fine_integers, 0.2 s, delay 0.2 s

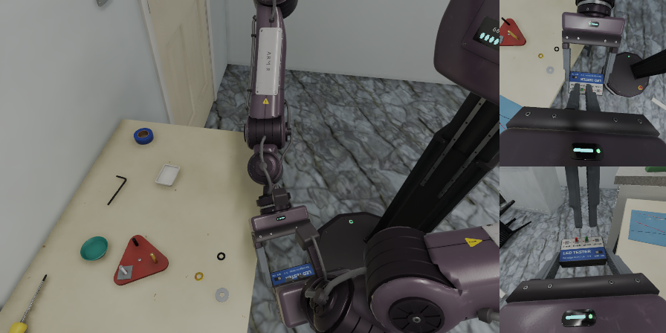R 554 -16 119, 31 81 -50, 93 -36 -1, 84. L 577 15 174, -19 -46 -87, -93 37 1, 11. Camera 759 113 698, -40 -51 -76, -80 60 1
55380,-1602,11938,-19169,-13074,-10963,8433,57683,1453,17444,15073,-22147,3917,1050

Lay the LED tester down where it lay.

55314,-5052,11608,-20901,-11256,-12094,7452,58768,4134,19543,15065,-22135,3916,1050
